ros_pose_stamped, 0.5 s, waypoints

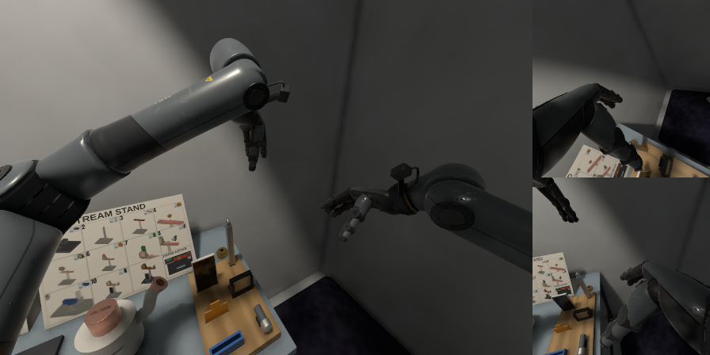R 542 -109 1137, -10 67 -74, 99 15 -1, 96, tips 17 -13 122, 29 106 123, 6 107 125, -18 107 121. L 605 95 1266, 0 0 -100, -100 0 0, 96, tips 17 13 122, 29 -106 123, 6 -107 125, -18 -107 121. Base. Head 7 22. Camera 143 11 1400, 92 11 -37, 12 -99 0
right_pose: {position: {x: 0.5419, y: -0.1091, z: 1.1369}, orientation: {x: -0.610, y: -0.705, z: -0.233, w: 0.276}}
right_gripper: {position: 0.0960}
right_thumb: {thumb_x: 0.0169, thumb_y: -0.0127, thumb_z: 0.1219}
right_index: {index_x: 0.0291, index_y: 0.1060, index_z: 0.1235}
right_middle: {middle_x: 0.0056, middle_y: 0.1070, middle_z: 0.1246}
right_ring: {ring_x: -0.0180, ring_y: 0.1068, ring_z: 0.1211}
left_pose: {position: {x: 0.6054, y: 0.0952, z: 1.2663}, orientation: {x: 0.707, y: -0.707, z: 0.000, w: 0.001}}
left_gripper: {position: 0.0960}
left_thumb: {thumb_x: 0.0169, thumb_y: 0.0127, thumb_z: 0.1220}
left_index: {index_x: 0.0291, index_y: -0.1060, index_z: 0.1235}
left_middle: {middle_x: 0.0056, middle_y: -0.1069, middle_z: 0.1246}
left_ring: {ring_x: -0.0180, ring_y: -0.1070, ring_z: 0.1210}
base: {forward: 0.0000, left: 0.0000, turn_left: 0.000}
head: {pan: 0.124, tilt: 0.377}

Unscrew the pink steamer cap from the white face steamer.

right_pose: {position: {x: 0.5419, y: -0.1093, z: 1.1371}, orientation: {x: -0.610, y: -0.705, z: -0.234, w: 0.276}}
right_thumb: {thumb_x: 0.0168, thumb_y: -0.0127, thumb_z: 0.1219}
right_index: {index_x: 0.0291, index_y: 0.1059, index_z: 0.1235}
left_pose: {position: {x: 0.6053, y: 0.0951, z: 1.2664}, orientation: {x: 0.707, y: -0.707, z: 0.000, w: 0.000}}
base: {forward: 0.0000, left: 0.0000, turn_left: 0.302}
